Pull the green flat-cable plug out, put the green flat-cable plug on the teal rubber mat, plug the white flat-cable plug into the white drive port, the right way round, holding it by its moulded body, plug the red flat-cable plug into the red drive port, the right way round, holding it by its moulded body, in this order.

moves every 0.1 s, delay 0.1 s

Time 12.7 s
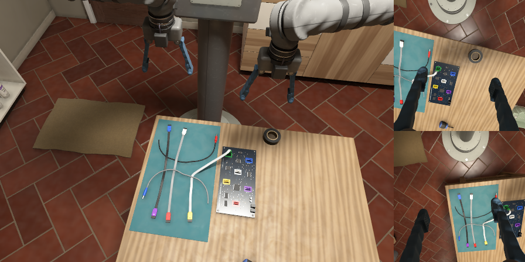C557 R478651403500600500600500492124e398593429 L552655379500600500600500493124e631592406

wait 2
L498501501501500501500
L495503503502500502500
L491505505503499504500e501504500
L487507507504499507500e501505500
L482509509505498509500e502506500
L478511512507498511500e502509500
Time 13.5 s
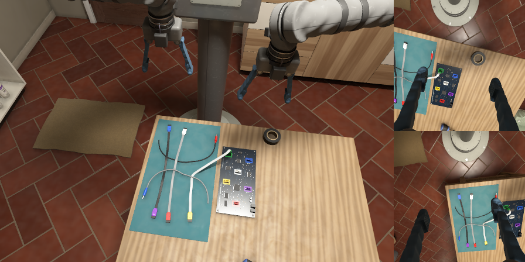C557 R478651403500600500600500492124e398593429 L549656380497600502600504493124e630593406

L473511515509496513500e502511499
L468511517511495516500e503513500
L463509519513493518500e504515500
L459507520514491521500e504516501
L454504521516488523500e505518501
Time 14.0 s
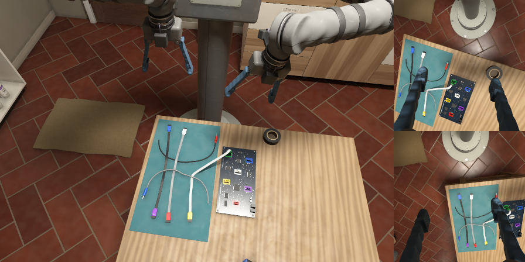C557 R478651403500600500600500492124e398593429 L539661386479597514598521500124e631596405

L451500520518485524500e505520502
L449495517521482526500e505522502
L447490512523479527500e506523502
L447485506525475528500e506524503
L448481497527472528500e506525504
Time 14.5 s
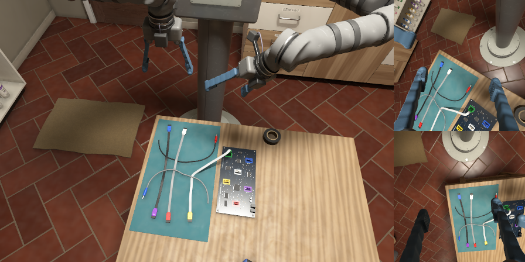C557 R478651403500600500600500492124e398593429 L520661393447580528584547526124e632603405

L452477487529468527500e507526505
L457476475531464526500e507527506
L464476463533461525500e507527506
L471479451534459524500e506527506
L479483442534458523500e504526506
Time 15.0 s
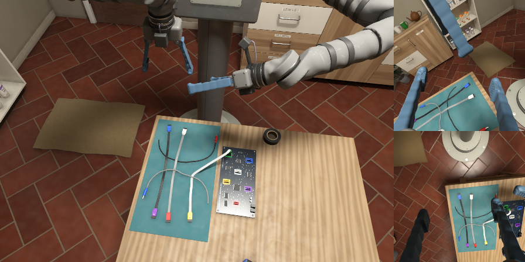C557 R478651403500600500600500492124e398593429 L501653388414545522545550574124e634612407

L486487435533457521500e502525505
L494492431532456519500e500523503
L500497430530457517500
L505502433529458514500
L510507438527459511500e492518497
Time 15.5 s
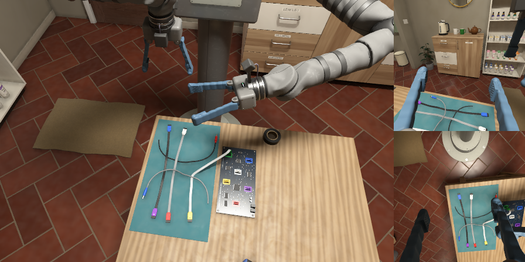C557 R478651403500600500600500492124e398593429 L495647364403518483485515598124e634621408

L513512445525461508500e490516496
L517519454525463504500e488517495
L519526463524465501500e487515494
L521532473524468498500e486514493
L524537483523470495500e485513493
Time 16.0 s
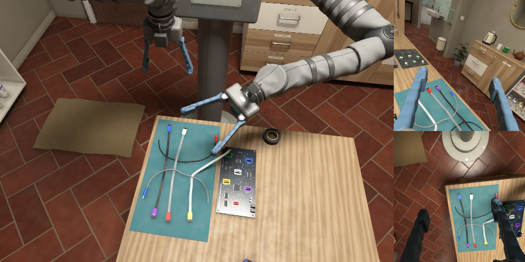C557 R478651403500600500600500492124e398593429 L500652343420521443440480577124e631627406

L525541492523473492500e485512493
L526542501522475490500e485512494
L526543509522478488500e485511494
L526541516521481486500e486511494
L526539521520484485500e486510495
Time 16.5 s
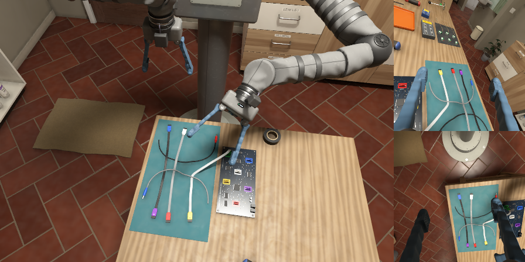C557 R478651403500600500600500492124e398593429 L510667340447547429415468542124e626631404

L525535525518487484500e487509495
L524531528517490484500e488509496
L522526529515492484500e488508496
L521523528514494485500e489507496
L519519527512496486500e489507497
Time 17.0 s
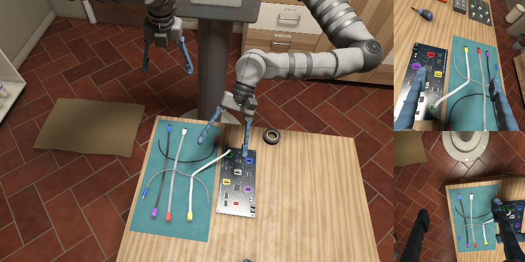C557 R478651403500600500600500492124e398593429 L519680349471571436404478520124e621635403

L517514525511497487500e490506497
L515511522509498488500e491505497
L513509519508499489500e492504498
L511507516506500491500e493504498
L509505514505500492500e494503498
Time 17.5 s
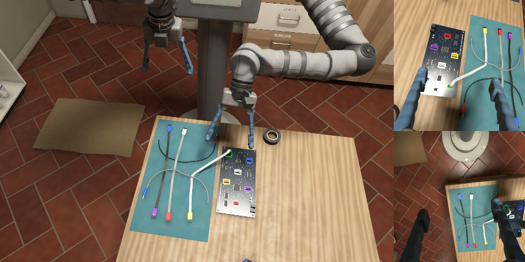C557 R478651403500600500600500492124e398593429 L526686358486583446401493514124e618638402

L507504511504500494500e495503499
L505503507
L503502504502500497500
hold
hold
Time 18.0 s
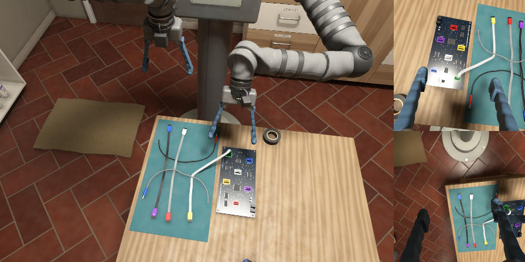C557 R478651403500600500600500492124e398593429 L529688362492586450401499514124e616639402

hold
hold
L500507500499500500460
L500516500497500501460
L500530500496500501460
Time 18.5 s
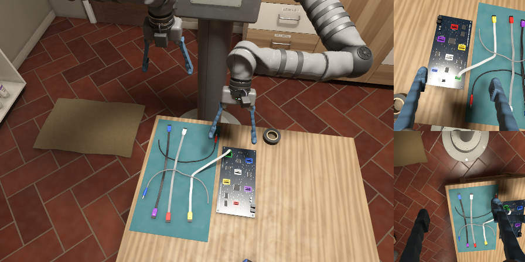C557 R478651403500600500600500492124e398593429 L529688362493587450401500514123e616639401

L500539500494500501460
L500544500494500501460
L499542500494500501460
L499534501496500501460
L499523501497500501469
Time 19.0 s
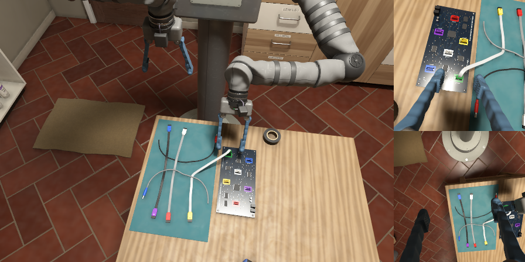C557 R478651403500600500600500492124e398593429 L529703362493583445401500514047e617648406

L500513500
L500506500
hold
hold
hold
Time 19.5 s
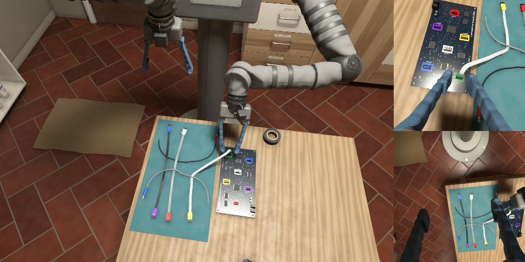C557 R478651403500600500600500492124e398593429 L529708362492582443401500514029e617651408

L500500500500500500471
hold
hold
hold
hold
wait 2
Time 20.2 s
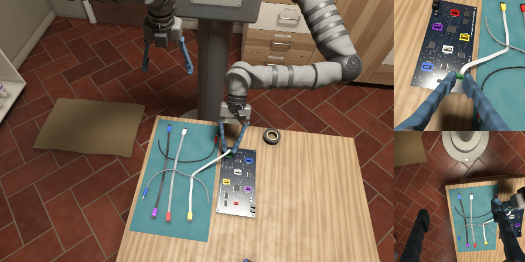C557 R478651403500600500600500492124e398593429 L529708362492582443401500514012e617651408

hold
L500499500
L500497500
L500494500
L500490500
L500487500
L500486500
L500490501
hold
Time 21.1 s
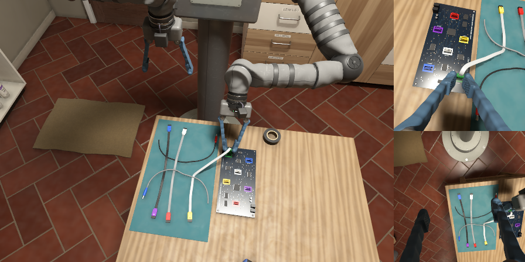C557 R478651403500600500600500492124e398593429 L528704362492582443401500514012e617650407

hold
hold
hold
L499500501503500499500
L497500503507500499500
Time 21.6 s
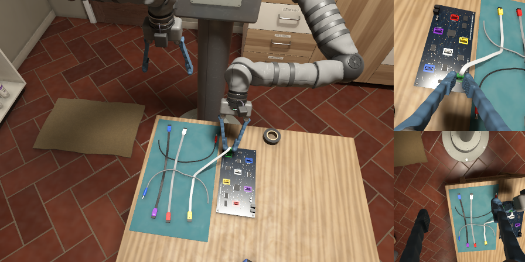C557 R478651403500600500600500492124e398593429 L529704362492582443401500514012e617650407

L494499506513499499500
L491498509518498499500
L488496511522497500500
L487496513525497499500
L487496514527497499500
